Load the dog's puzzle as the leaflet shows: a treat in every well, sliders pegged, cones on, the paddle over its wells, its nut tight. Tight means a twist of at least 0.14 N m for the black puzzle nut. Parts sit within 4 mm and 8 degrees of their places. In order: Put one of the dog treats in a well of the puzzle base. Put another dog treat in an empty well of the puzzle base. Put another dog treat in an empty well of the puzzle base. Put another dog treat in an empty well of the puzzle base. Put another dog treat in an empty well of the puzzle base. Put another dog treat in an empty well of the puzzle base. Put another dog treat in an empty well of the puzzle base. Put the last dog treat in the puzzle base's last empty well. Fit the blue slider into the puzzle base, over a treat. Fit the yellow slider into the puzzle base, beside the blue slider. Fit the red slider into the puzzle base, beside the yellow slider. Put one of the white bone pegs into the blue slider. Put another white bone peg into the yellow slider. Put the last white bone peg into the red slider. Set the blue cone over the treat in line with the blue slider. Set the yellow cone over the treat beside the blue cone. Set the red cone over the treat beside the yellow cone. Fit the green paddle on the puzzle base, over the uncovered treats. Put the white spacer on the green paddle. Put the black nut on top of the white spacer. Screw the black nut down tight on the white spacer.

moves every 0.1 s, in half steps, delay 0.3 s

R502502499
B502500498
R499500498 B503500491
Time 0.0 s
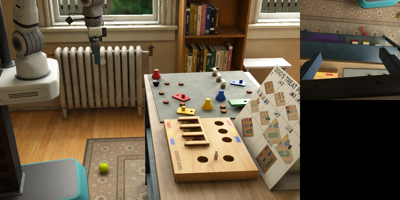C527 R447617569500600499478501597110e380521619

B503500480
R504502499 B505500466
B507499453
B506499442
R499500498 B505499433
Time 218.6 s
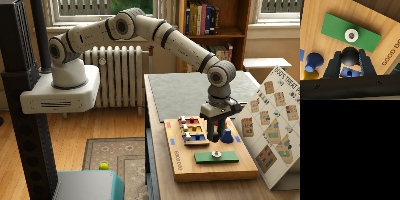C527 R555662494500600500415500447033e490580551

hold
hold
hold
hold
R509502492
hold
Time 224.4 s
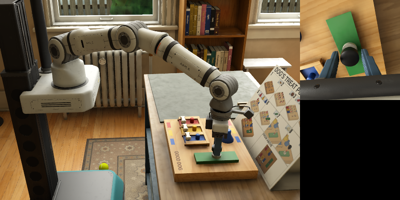C527 R556671491500600500494500400043e492591547

R508504494500384500500
R509504495500384500500
R509504495500386500500
R508502494500386500500
R506502495500384500500
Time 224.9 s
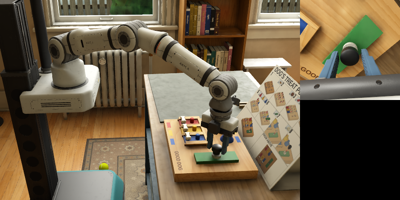C527 R556670491501600500584499446043e492591547

R507502497501384502500
R509502495501384502500
R509504492500384500500
R508504494500384500500
R506502495500384500500
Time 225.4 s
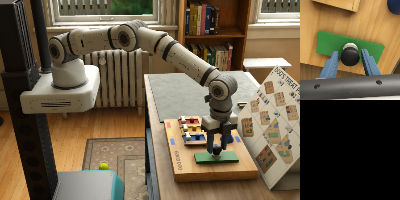C527 R556670491500600500588500547043e492590547

R509502495500384500500
R509504495500384500500
R508504494500384500500
R508504494500384500500
R508502494500384500500
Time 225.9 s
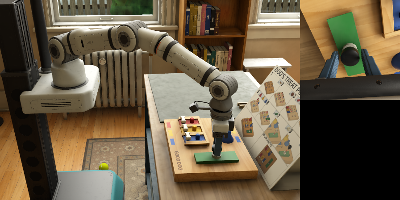C527 R556670491500600500502500600043e492591547

R509502495500392500500
R509502495500432500500
R509504495500474500500
hold
hold
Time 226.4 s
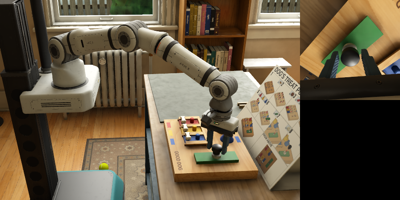C527 R556671491500600500419501559043e492591547

R508502494501502502460
R508502494501500502460
R508502494500500500460
R509504495500500500466
R509504495500508500500
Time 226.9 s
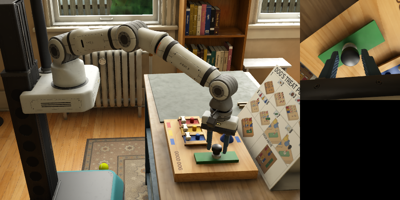C527 R556671491500600500409501541043e492591547

R509504495500548500500
R509504495500590500500
R509504495500610500500
R509504495500614500500
R508504494500616500500
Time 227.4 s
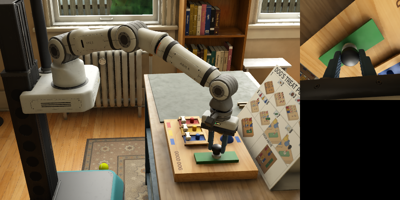C527 R556670491500600500412500547033e492591547

R508504494500616500500
R508504494498616501500
R508504494500616503500
R508504494501616502500
R508504494498616501500
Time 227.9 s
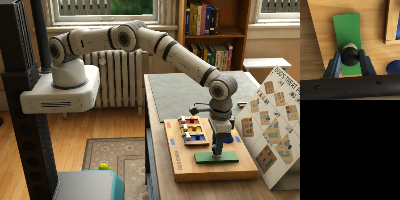C527 R556671491501600500493500600033e492590547

R508504494500616503500
R508504494501616502500
R508504494500616503500
R508504494500616503500
R508504494501616502500
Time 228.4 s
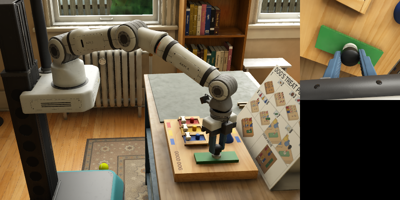C527 R556671491501600500584500554033e492591547

R508504494501616502500
R508504494501614502500
R508504494501614502500
R508504494501616502500
R508504494501616502500
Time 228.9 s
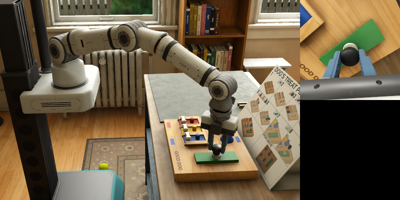C527 R556671491501600500583499444033e492590547

R508504494501616502500
R508504494501608502500
R508504494501568502500
R508504494503526500500
hold
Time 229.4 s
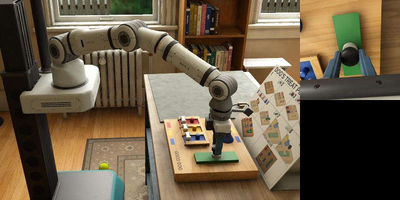C527 R556671491501600499491499400033e492590547

hold
R508504494503498500510
hold
hold
R509502495500500500500
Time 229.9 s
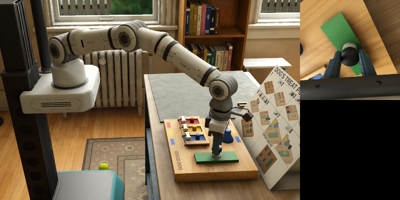C527 R556671491500600499461499408033e492591547

R507502497500492500500
R507502497500452500500
R508504494500410500500
R509502495500388500500
R509502495501384502500
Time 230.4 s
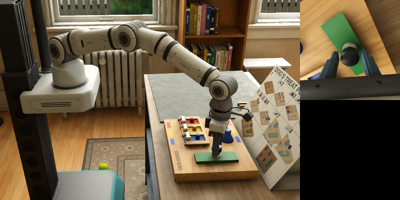C527 R556671491500600500467500406043e492591547

R509502495501384502500
R508504494502384499500
R508504494502384499500
R508502494500384500500
R509504495500384500500
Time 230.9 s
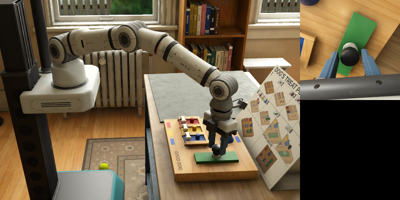C527 R556671491500600499555500416043e492591547

R509504495500384500500
R508502494500384500500
R508502494500384500500
R507502497500386500500
R506504495500386500500
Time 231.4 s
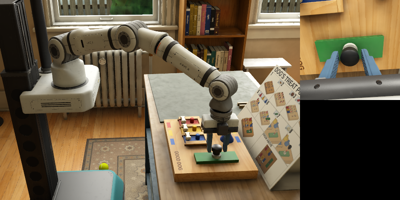C527 R556671491501600500598500518043e492591547

R508504494500384500500
R508504494501384502500
R509502495501384502500
R509502495500384500500
R509502495500384500500
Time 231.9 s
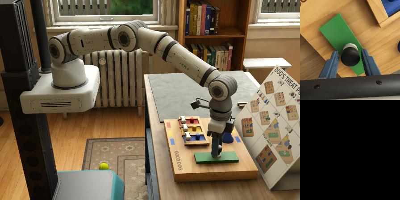C527 R556671491501600500533500594043e492590547

R508504494500384500500
R508504494500384500500
R508504494500392500500
R509502495500432500500
R509502495500474500500
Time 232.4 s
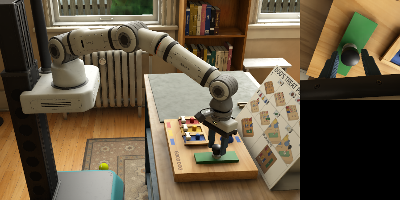C527 R556671491500600500442500581043e492591547

hold
hold
R508504494500500500460
R508504494500500500460
R508502494500500500460
R509502495
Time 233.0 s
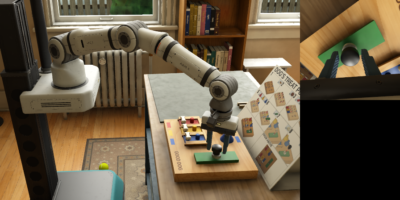C527 R556671491500600499409500541043e492591547

hold
hold
R508504494500500500461
hold
R508504494501508502500
R508504494501548502500
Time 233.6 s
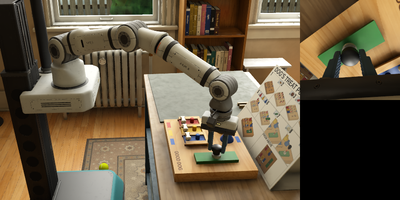C527 R556671491500600499409500541034e492591547

R508504494500590500500
R508504494500612500500
R508504494500616500500
R508504494501616502500
R508504494501614502500
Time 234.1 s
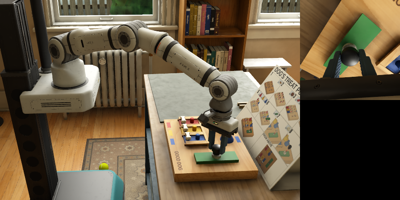C527 R556671491500600499435501576033e492591547

R508504494500614500500
R508504494500616500500
R508504494501616502500
R508504494501616502500
R508504494500616500500
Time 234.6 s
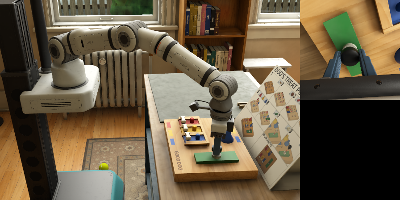C527 R556671491500600499535500594033e492591547

R508504494500616500500
R508504494501616502500
R508504494501616502500
R508504494500616500500
R508504494500616500500
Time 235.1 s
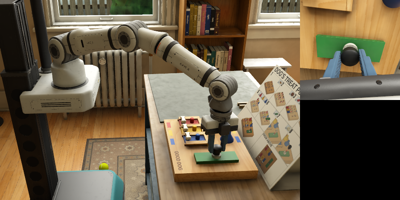C527 R556671491500600500599500515033e492591547

R509504495501616502500
R509504495501616502500
R509504495501614502500
R509504495501614502500
R508504494501616502500
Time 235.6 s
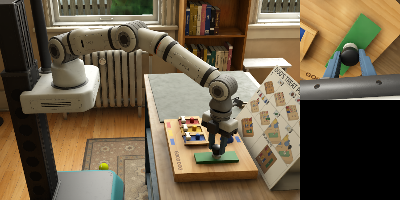C527 R556671491500600500569499428033e492591547

R508504494501608502500
R508504494501568502500
R508504494501526502500
hold
hold
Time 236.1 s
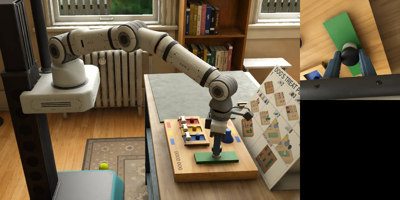C527 R556671491500600499466500406033e492591547

R508504494500500500510
hold
hold
hold
R509502495500490500500
